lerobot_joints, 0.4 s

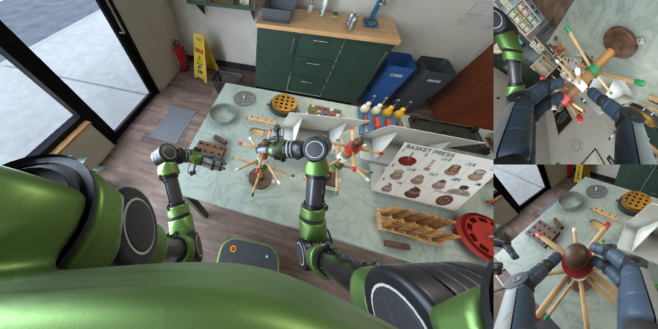R joints -14 7 127 55 -97 76, 525 18 348, 62 43 -65, 58 -82 0, 42, tips 0 -30 146, 12 29 146, -12 29 147. L joints 29 -5 120 45 -95 -130, 444 198 259, 11 -93 -35, 70 32 -63, 34, tips 0 26 145, 12 -25 147, -12 -25 147. Torso joints 729. Base. Camera 98 14 898, 49 10 -86, 20 -98 0
{"right_j1.pos": -13.7, "right_j2.pos": 7.0, "right_j3.pos": 127.2, "right_j4.pos": 54.7, "right_j5.pos": -97.5, "right_j6.pos": 76.1, "right_grip.pos": 33, "right_thumb_x.pos": 0.0, "right_thumb_y.pos": -30.0, "right_thumb_z.pos": 145.7, "right_index_x.pos": 11.5, "right_index_y.pos": 28.6, "right_index_z.pos": 146.4, "right_middle_x.pos": -11.5, "right_middle_y.pos": 28.7, "right_middle_z.pos": 146.6, "left_j1.pos": 29.3, "left_j2.pos": -5.3, "left_j3.pos": 119.9, "left_j4.pos": 45.1, "left_j5.pos": -94.7, "left_j6.pos": -129.9, "left_grip.pos": 27, "left_thumb_x.pos": 0.0, "left_thumb_y.pos": 25.8, "left_thumb_z.pos": 145.3, "left_index_x.pos": 11.5, "left_index_y.pos": -25.2, "left_index_z.pos": 146.8, "left_middle_x.pos": -11.5, "left_middle_y.pos": -25.0, "left_middle_z.pos": 146.6, "t1.pos": 729.0, "forward.pos": 0.0, "left.pos": 0.0, "turn_left.pos": 0.0}

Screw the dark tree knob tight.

{"right_j1.pos": -9.9, "right_j2.pos": 10.8, "right_j3.pos": 122.2, "right_j4.pos": 63.7, "right_j5.pos": -106.3, "right_j6.pos": 69.7, "right_grip.pos": 33, "right_thumb_x.pos": 0.0, "right_thumb_y.pos": -30.1, "right_thumb_z.pos": 145.8, "right_index_x.pos": 11.5, "right_index_y.pos": 28.7, "right_index_z.pos": 146.3, "right_middle_x.pos": -11.5, "right_middle_y.pos": 28.6, "right_middle_z.pos": 146.5, "left_j1.pos": 29.4, "left_j2.pos": -5.4, "left_j3.pos": 120.0, "left_j4.pos": 45.1, "left_j5.pos": -94.7, "left_j6.pos": -130.0, "left_grip.pos": 27, "left_thumb_x.pos": 0.0, "left_thumb_y.pos": 25.5, "left_thumb_z.pos": 145.2, "left_index_x.pos": 11.5, "left_index_y.pos": -25.3, "left_index_z.pos": 146.7, "left_middle_x.pos": -11.5, "left_middle_y.pos": -25.5, "left_middle_z.pos": 146.6, "t1.pos": 729.0, "forward.pos": -0.1, "left.pos": -0.1, "turn_left.pos": 0.0}
